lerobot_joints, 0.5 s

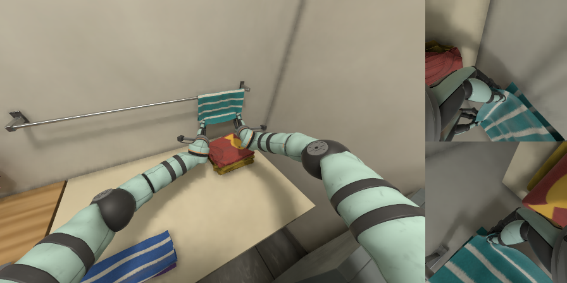R joints 98 34 -118 46 -14 -33 -19, 849 -207 922, 86 10 50, 50 6 -87, 0, tips 13 33 106, 19 41 105, 4 42 106. L joints 80 11 -56 48 -14 -42 -81, 788 -32 922, 84 -19 50, -49 11 86, 0, tips 13 -33 106, 18 -43 106, 6 -42 106. Torso joints 161. Base. Head -6 26. Camera 212 -10 1284, 77 -9 -64, -10 -100 2
{"right_j1.pos": 98.0, "right_j2.pos": 34.5, "right_j3.pos": -118.4, "right_j4.pos": 45.6, "right_j5.pos": -14.1, "right_j6.pos": -32.7, "right_j7.pos": -18.8, "right_grip.pos": 0, "right_thumb_x.pos": 12.7, "right_thumb_y.pos": 33.3, "right_thumb_z.pos": 105.7, "right_index_x.pos": 18.9, "right_index_y.pos": 41.0, "right_index_z.pos": 105.2, "right_middle_x.pos": 3.7, "right_middle_y.pos": 41.8, "right_middle_z.pos": 105.8, "left_j1.pos": 79.5, "left_j2.pos": 11.3, "left_j3.pos": -56.2, "left_j4.pos": 48.3, "left_j5.pos": -14.3, "left_j6.pos": -41.5, "left_j7.pos": -81.4, "left_grip.pos": 0, "left_thumb_x.pos": 12.8, "left_thumb_y.pos": -33.1, "left_thumb_z.pos": 106.0, "left_index_x.pos": 17.9, "left_index_y.pos": -42.6, "left_index_z.pos": 105.6, "left_middle_x.pos": 6.4, "left_middle_y.pos": -41.5, "left_middle_z.pos": 106.1, "t1.pos": 160.9, "forward.pos": 0.0, "left.pos": 0.0, "turn_left.pos": 0.0, "pan.pos": -5.7, "tilt.pos": 25.8}

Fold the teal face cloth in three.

{"right_j1.pos": 101.2, "right_j2.pos": 39.3, "right_j3.pos": -118.9, "right_j4.pos": 55.5, "right_j5.pos": -8.4, "right_j6.pos": -37.3, "right_j7.pos": -22.4, "right_grip.pos": 0, "right_thumb_x.pos": 14.6, "right_thumb_y.pos": 57.1, "right_thumb_z.pos": 95.7, "right_index_x.pos": 15.7, "right_index_y.pos": 26.5, "right_index_z.pos": 98.4, "right_middle_x.pos": 4.1, "right_middle_y.pos": 34.9, "right_middle_z.pos": 102.2, "left_j1.pos": 78.1, "left_j2.pos": 13.4, "left_j3.pos": -55.1, "left_j4.pos": 56.8, "left_j5.pos": -9.3, "left_j6.pos": -47.5, "left_j7.pos": -84.9, "left_grip.pos": 0, "left_thumb_x.pos": 15.4, "left_thumb_y.pos": -58.1, "left_thumb_z.pos": 96.0, "left_index_x.pos": 16.0, "left_index_y.pos": -27.5, "left_index_z.pos": 98.6, "left_middle_x.pos": 4.5, "left_middle_y.pos": -33.3, "left_middle_z.pos": 101.5, "t1.pos": 161.0, "forward.pos": 0.0, "left.pos": 0.0, "turn_left.pos": 0.0, "pan.pos": -5.7, "tilt.pos": 25.9}
